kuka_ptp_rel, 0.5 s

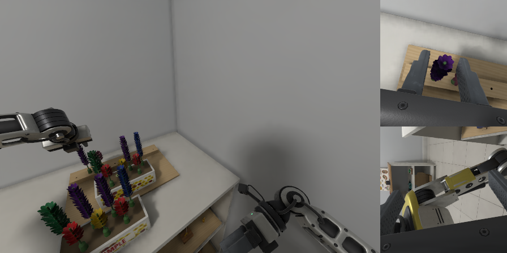R joints 7 43 -22 119 -75 82 -4, 270 -90 51, -30 85 -43, 50 -24 -83, 110. L joints 116 64 -121 101 -124 69 81, 553 424 171, 57 40 -72, 58 -82 0, 36. Torso joints 353. Base. Camera 132 -2 457, 90 -2 -44, -3 -100 0

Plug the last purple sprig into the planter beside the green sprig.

L: PTP_REL {A1 0.30, A2 -0.01, A3 0.18, A4 -0.07, A5 0.32, A6 0.32, A7 -0.36}
L: GRIP(0.0)
